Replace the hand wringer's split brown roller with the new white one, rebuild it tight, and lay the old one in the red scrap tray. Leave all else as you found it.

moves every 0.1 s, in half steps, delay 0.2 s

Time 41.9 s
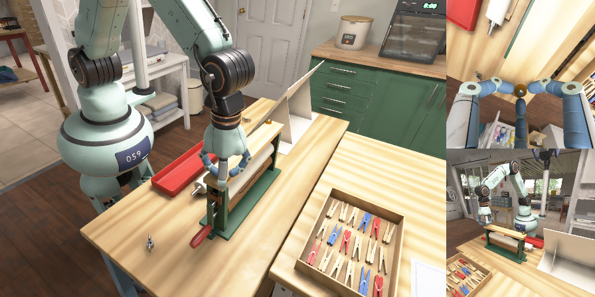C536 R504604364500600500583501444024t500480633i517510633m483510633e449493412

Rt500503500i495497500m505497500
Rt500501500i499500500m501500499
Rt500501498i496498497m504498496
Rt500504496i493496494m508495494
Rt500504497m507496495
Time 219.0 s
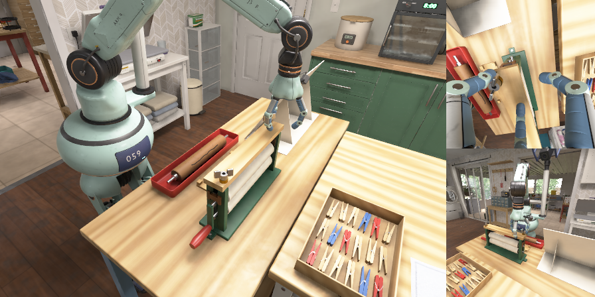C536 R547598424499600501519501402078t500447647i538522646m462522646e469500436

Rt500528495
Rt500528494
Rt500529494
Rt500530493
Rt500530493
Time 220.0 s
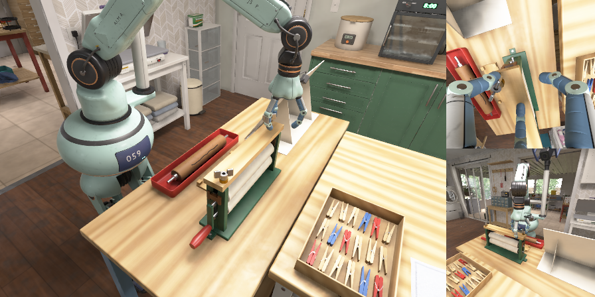C536 R547598426499600501519501402070t500458646i538522646m462522646e469499437

R496434493t500505499i513508500m487508500
R486414493t500498500i517510501m483510501
R465414501t500477503i513507500m487507500
R445418510t500473503
R437428513t500478501
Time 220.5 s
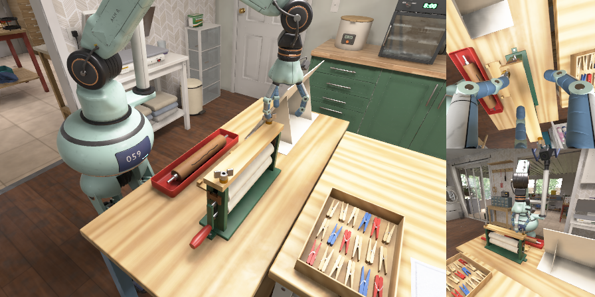C536 R545583426500600500518500402087t500464645i551530647m449530647e461492439

R441440511t500487500
R459454507
R477466505
R490482502
R498494500
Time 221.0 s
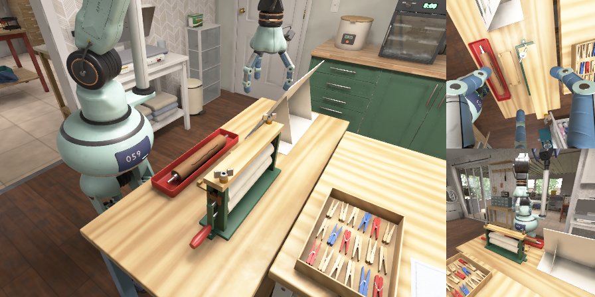C536 R531567429501600500518500402110t500437647i555531647m445531647e446482441

hold
hold
hold
hold
hold
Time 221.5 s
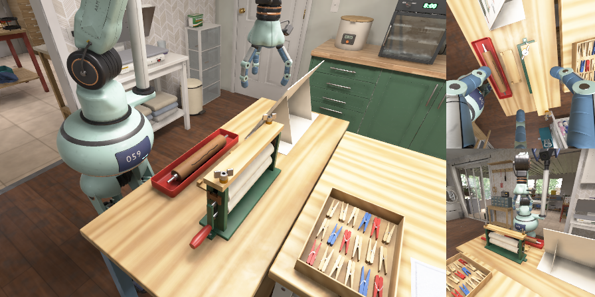C536 R530565429500600500518500402110t500436647i555531647m445531647e446482441

hold
hold
hold
hold
hold
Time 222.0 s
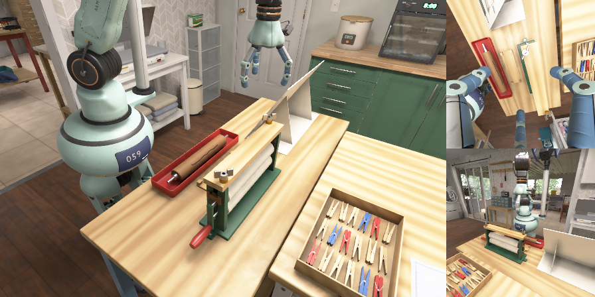C536 R530565429500600500518500402110t500436647i555531647m445531647e446482441

hold
hold
hold
hold
hold
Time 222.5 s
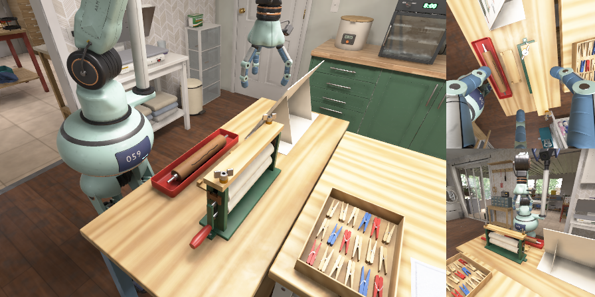C536 R530565429500600500518500402110t500436647i555531647m445531647e446482441

done
